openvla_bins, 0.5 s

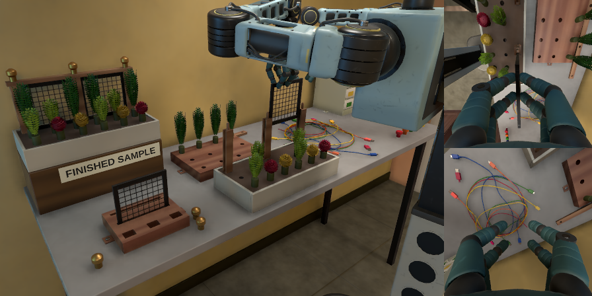R 309 -268 1312, 0 91 41, -99 5 -11, 32, tips 19 -24 131, 19 24 131, -19 24 131, -19 -24 131. L 181 -201 1052, 1 91 41, -58 -33 74, 2, tips 19 8 131, 19 -10 131, -19 -8 131, -19 10 131. Base. Camera 552, 0 -91 -41

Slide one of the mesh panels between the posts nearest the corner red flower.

128 128 128 128 128 128 73 128 128 128 128 128 128 128 128 128 128 128 128 129 170 147 128 126 128 0 128 128 128 128 128 128 128 128 128 128 128 128 128 128 128
